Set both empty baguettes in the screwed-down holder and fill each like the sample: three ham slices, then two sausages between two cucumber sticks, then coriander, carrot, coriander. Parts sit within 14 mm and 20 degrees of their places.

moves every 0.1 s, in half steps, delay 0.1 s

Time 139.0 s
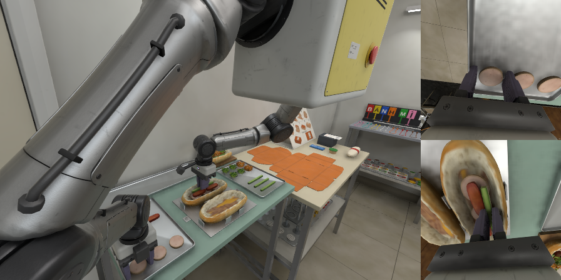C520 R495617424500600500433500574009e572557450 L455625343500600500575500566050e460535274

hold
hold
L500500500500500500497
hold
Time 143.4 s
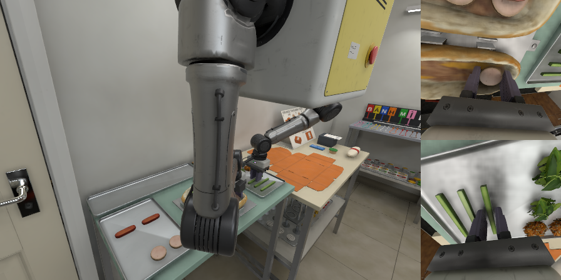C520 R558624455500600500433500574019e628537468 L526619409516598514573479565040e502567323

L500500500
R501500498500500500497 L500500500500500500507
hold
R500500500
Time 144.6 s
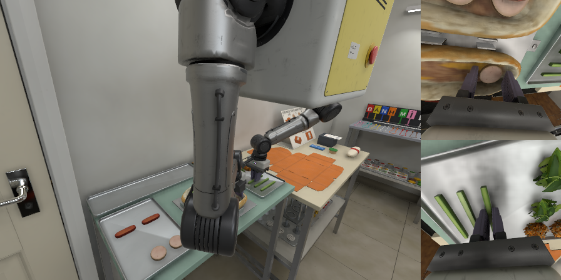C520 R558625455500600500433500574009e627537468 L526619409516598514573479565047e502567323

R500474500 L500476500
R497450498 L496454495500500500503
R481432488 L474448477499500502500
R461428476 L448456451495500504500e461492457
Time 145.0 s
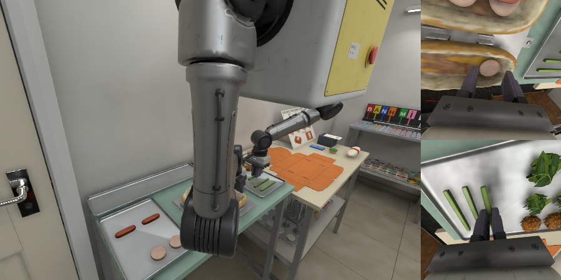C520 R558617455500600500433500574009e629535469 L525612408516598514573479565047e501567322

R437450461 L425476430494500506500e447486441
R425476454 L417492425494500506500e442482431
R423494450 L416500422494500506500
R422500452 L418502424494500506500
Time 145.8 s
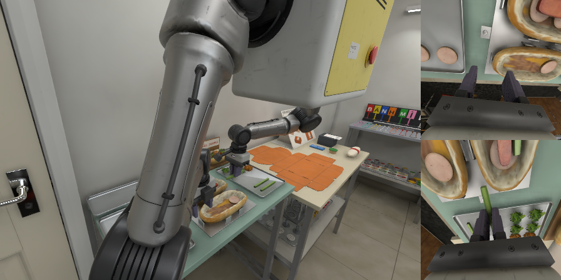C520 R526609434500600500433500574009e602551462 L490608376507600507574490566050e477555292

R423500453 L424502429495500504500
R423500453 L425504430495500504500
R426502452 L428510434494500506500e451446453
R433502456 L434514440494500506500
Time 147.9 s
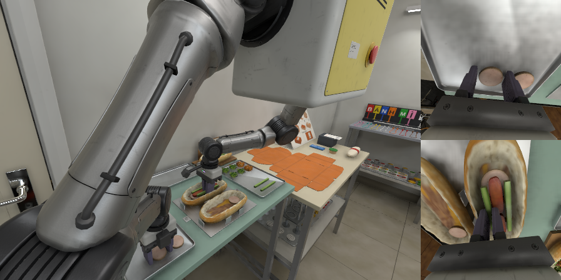C520 R501617418500600500434500575009e576559447 L466625353500600500575500566050e467542279

L500500500
hold
L500500500500500500497
L500500500
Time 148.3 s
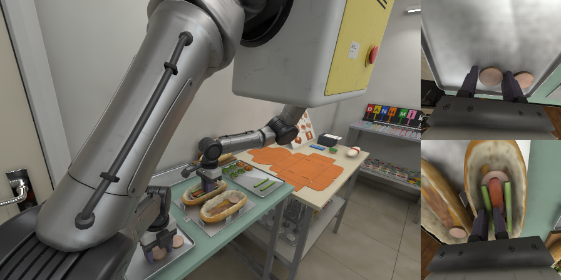C520 R501617418500600500434500575014e576559447 L466625353500600500575500566047e467542279

L500500500500500500497
hold
L500500500500500500497
hold
R502496501 L500496500500500500497
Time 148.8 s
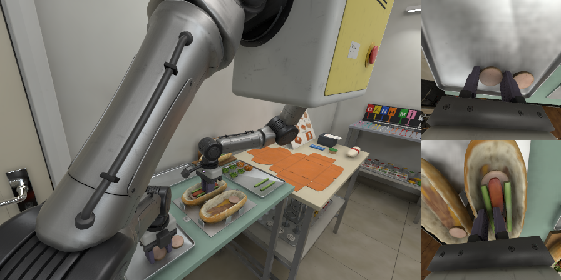C520 R501617418500600500434500575014e576559447 L466625353500600500575500566042e467542279

R502476504 L500476500500500500497
R505456515500500500526 L503450502500500500497
R518456544 L515432514500500500497
R531470576 L532426532499500502497
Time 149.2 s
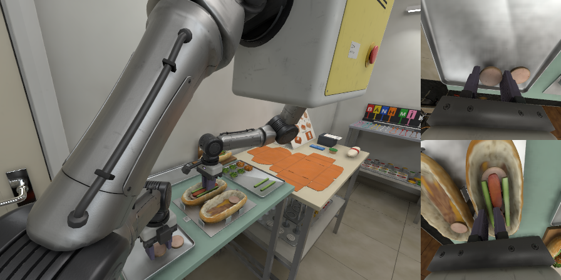C520 R501610420500600500434500575014e579557452 L467618353500600500575500566041e465540277

R542486596 L558448555495500504497
R543496602 L574474571494500506497
R544502600 L579492577493500507500
R540502595 L580500575492500509497
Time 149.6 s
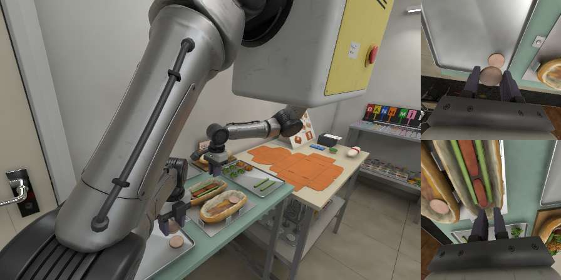C520 R510608440500600500434500575015e590551463 L479608365497600497575504566040e473551288

R538502591 L580502575492500509500e558562590
R536506590e539466540 L580502575492500509500e555552593
R536510583 L575502572492500509500
R532512574 L569502566493500507500
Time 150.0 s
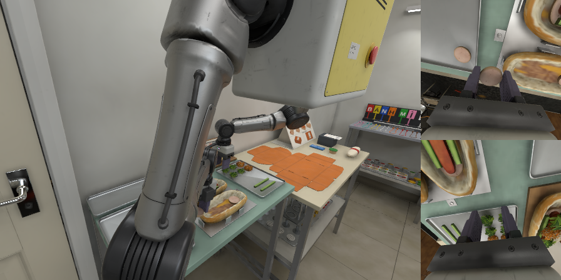C520 R517609458500600500434500575040e596546469 L494609379491599492574512566040e483560302

R524512557 L558500555493500507500
R516510543 L543500541494500506500
R508506521 L521500523497500505500
R503502507 L509500505499500502500
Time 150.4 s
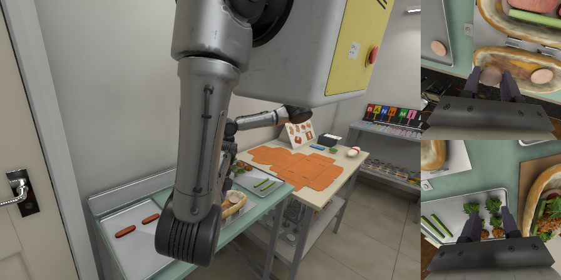C520 R522611471500600500434500575040e601542473 L506609391485598487573520565040e493566318

R499502497
L498500499
hold
hold
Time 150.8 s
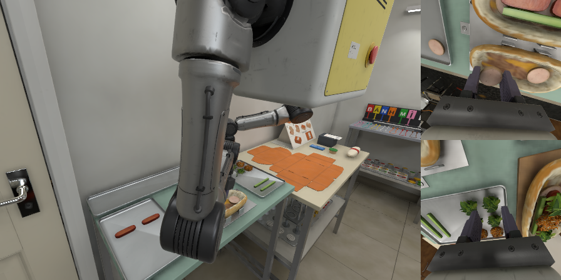C520 R523611472500600500434500575040e601542473 L507609392484598486573521565040e494566319

R501526498 L498520499
R504552500 L500540500
R504560500 L501544498
R502548501 L500536500
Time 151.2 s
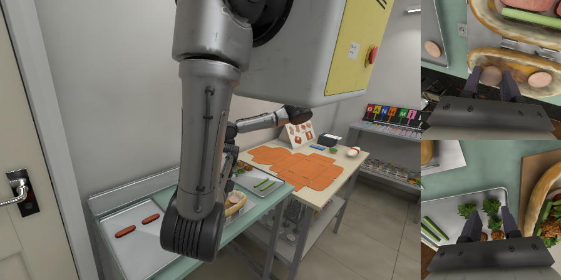C520 R523618472500600500434500575040e600544471 L507614392484598486573521565040e494566319

R499532502 L499524502
R502518501 L500514500
hold
R500502500
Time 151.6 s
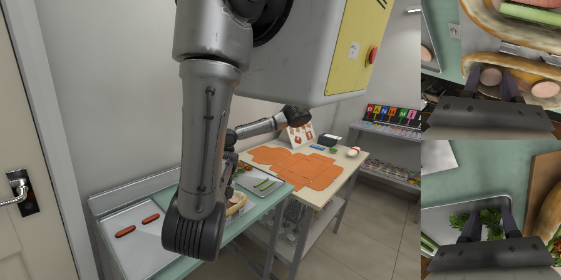C520 R524625472500600500434500575040e599546470 L507619392484598486573521565040e495566319

R498500499500500500497 L500500500500500500507
hold
hold
hold
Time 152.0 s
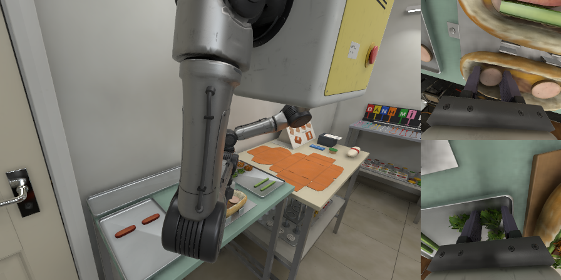C520 R523625472500600500434500575040e598546469 L507619392484598486573521565041e495566319

R500500500500500500497
R500500500500500500497
R500500500500500500497
R500500500500500500497
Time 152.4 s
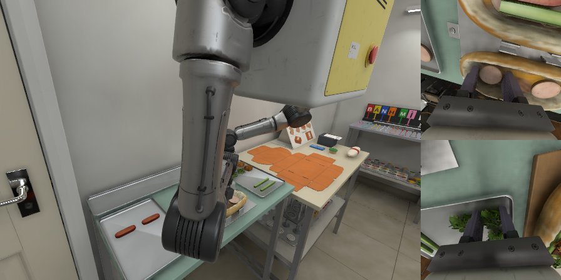C520 R524625472500600500434500575034e598546469 L507619392485598486573521565047e495566319

R500500500500500500497
R500500500500500500497
R500500500500500500497
R500500500500500500497
R500496500500500500497 L498496499
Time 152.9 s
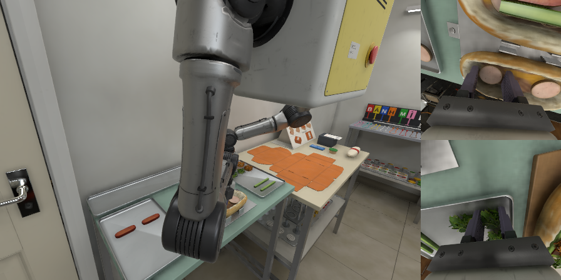C520 R524625472500600500434500575030e598546469 L507619392485598486573521565047e495566319

R500474500500500500497 L498474499
R498450499500500500497 L496452495500500500503e487498494
R493432481500500500497 L476448478503500495500
R482428456 L450456455507500493500
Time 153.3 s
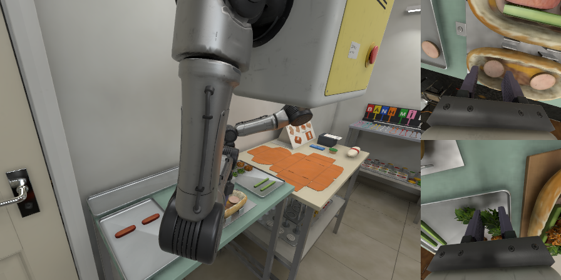C520 R523615471500600500434500575029e601543472 L506611390486598487573519565047e492565317

R469450424500500500497 L432476435507500493500
R460478405 L426492429507500493500
R458494397 L426504429508500491500
R458500397 L429508433508500491500
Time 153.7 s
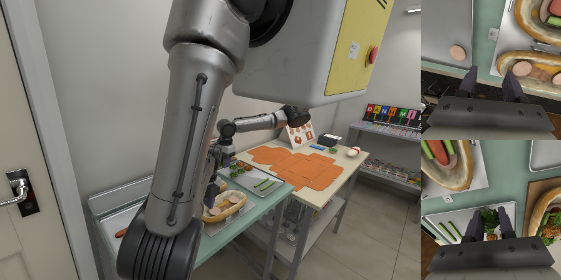C520 R517608455500600500434500575029e597546469 L493608378491599492574512566050e484561303

R462504401 L436510440508500491500
R464504410 L445512448508500491500
R471502426 L457512459507500493500
R479502442 L468510471506500494500
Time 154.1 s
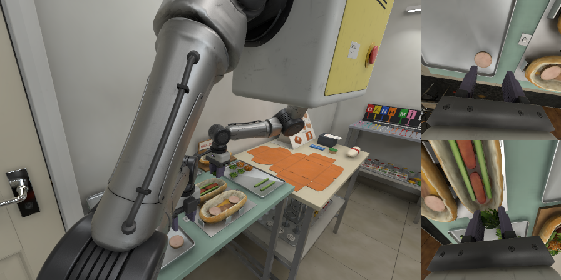C520 R509609435500600500434500575029e587553460 L480610365498600498575503567050e473551287

R490500470 L485506486
hold
hold
hold
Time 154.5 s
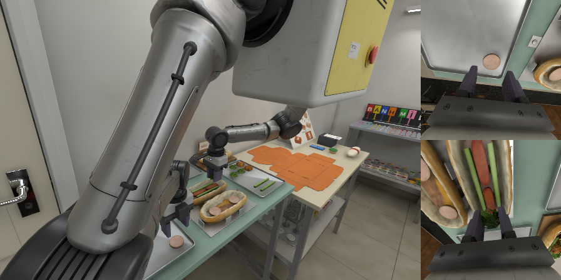C520 R507609429500600500434500575029e584555456 L477611363500600500575500566050e470547283

R498514499 L500528500
R498528499 L501554498
R502532501 L503560499e506512513
R502526501 L503550499
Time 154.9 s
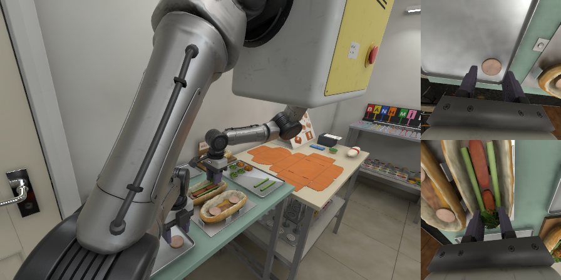C520 R507613429500600500434500575029e583556455 L477620362500600500575500566050e472549285

R499516502 L499534502
R500508500 L500518500
L500508500
L500502500
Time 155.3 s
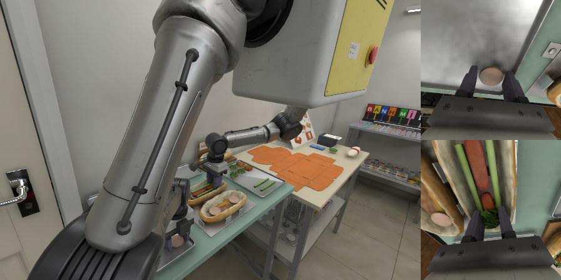C520 R507616429500600500434500575029e583556454 L477625363500600500575500566050e473550286

R498500499
R500500500500500500507 L500498500498500499497
R500500500
hold
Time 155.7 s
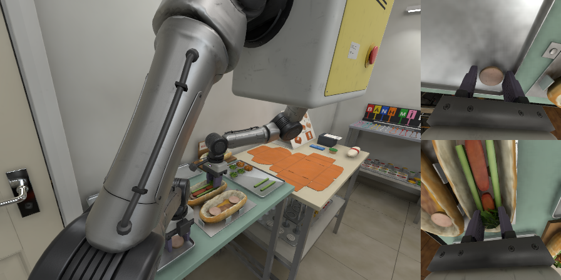C520 R507616429500600500434500575029e583556454 L477625362500600500575500566050e473550286

L500500500500500500497
hold
L500500500500500500497
hold
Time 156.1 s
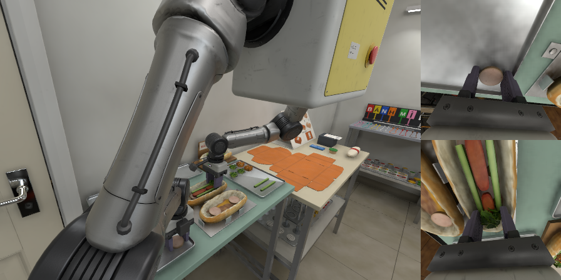C520 R507616429500600500434500575036e583556454 L477625363500600499575500566043e473550286

L500500500500500500497
hold
L500500500500500500497
L500500500500500500497
L500500500500500500497
R500496500 L500496500500500500497
R501476503 L500476500500500500497
R505456510500500500505 L501452503500500500497
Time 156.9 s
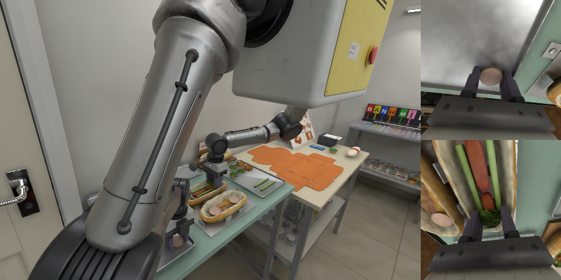C520 R507616429500600500434500575036e583556454 L477625363500600499575500566041e472550286

R522460540 L514432516500500500497
R543476571 L532426532500500500497
R558490592 L551448548
R561498596 L560474556500500500497
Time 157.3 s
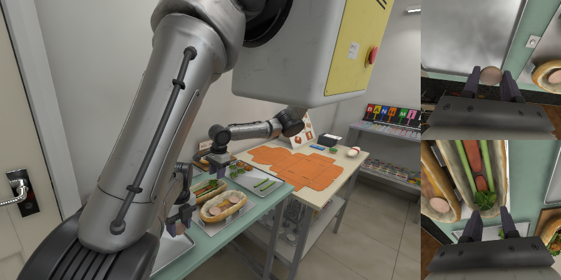C520 R511608437500600500434500575036e589553461 L480612365500600500575500566040e472550286

R559502595 L563492558
R557502594 L562498559
R555500593 L562502559
R556500591 L562502559
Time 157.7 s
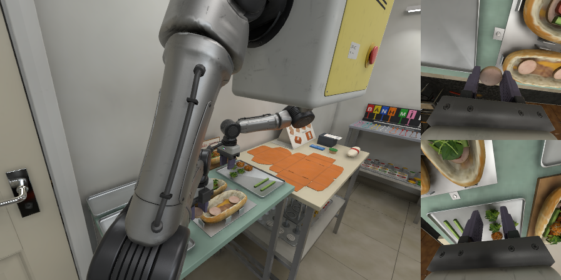C520 R525608460500600500434500575041e606542472 L495608379500600499575500567040e483560300

R556502589 L563502558
R554504587 L560502558
R549508584 L560502556e536518560
R544512577 L555500552
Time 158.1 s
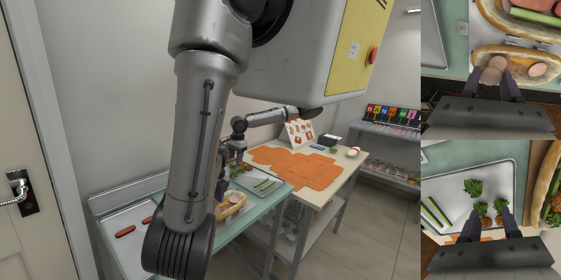C520 R536608476500600500434500575041e613536476 L506609390500600499575500567040e491564310

R538514561 L545500542
R529512544500498500500 L535500531
R514506523 L518500516
R503502507500500500500
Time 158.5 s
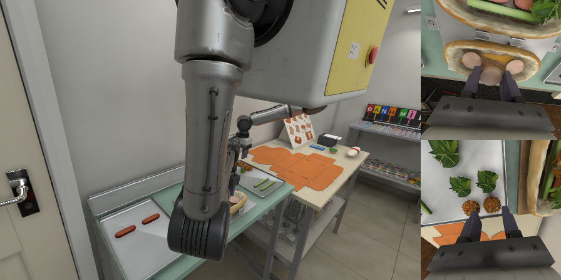C520 R544611490500600500433500574041e618532478 L516609400500600499575500566040e497566320

hold
hold
L500500500
hold
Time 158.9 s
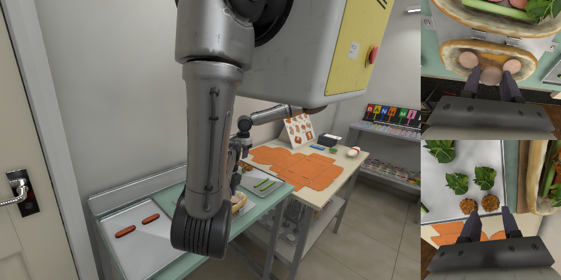C520 R544611491500600500433500574041e618531478 L517609400500600499575500566040e498566321

R502514501 L500512500
R504540500 L500530500
R504556500 L500540500
R503556499 L498540499
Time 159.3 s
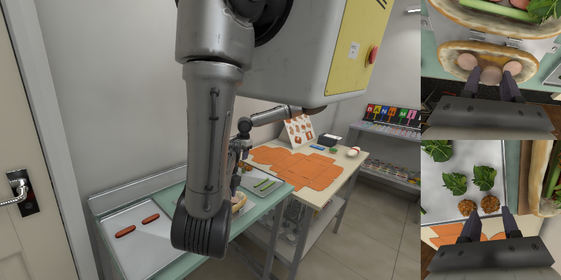C520 R545617491500600500433500574041e616534476 L517613400500600499575500566040e498566321

R502542501 L498530499
R500524500 L500518500
R502512501 L502510501
hold
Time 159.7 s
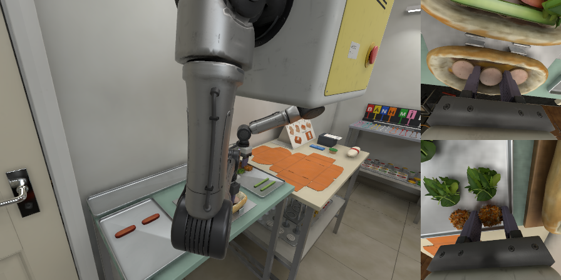C520 R545624491500600500433500574041e614537475 L517619400500600499575500566040e498566321

hold
R498500499500500500497 L500498500502500501507
hold
hold
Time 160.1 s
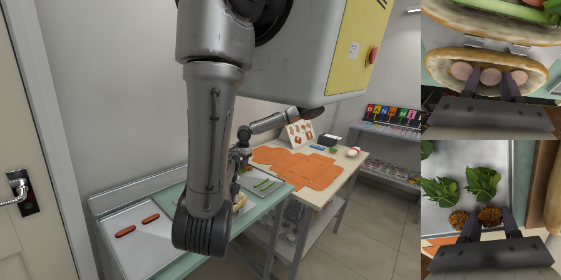C520 R545625491500600500433500574041e614537475 L517619400500600500575500566040e498566321

R500498500500500500497
hold
R500500500500500500497
hold
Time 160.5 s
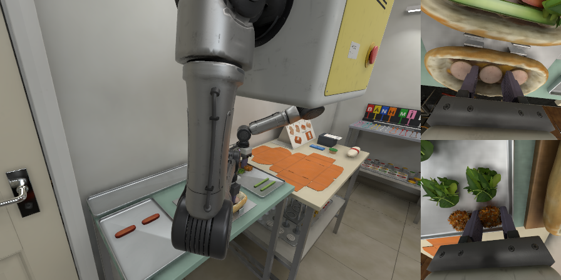C520 R545625491500600500433500574036e614537475 L517619400500600500575500566047e498566321

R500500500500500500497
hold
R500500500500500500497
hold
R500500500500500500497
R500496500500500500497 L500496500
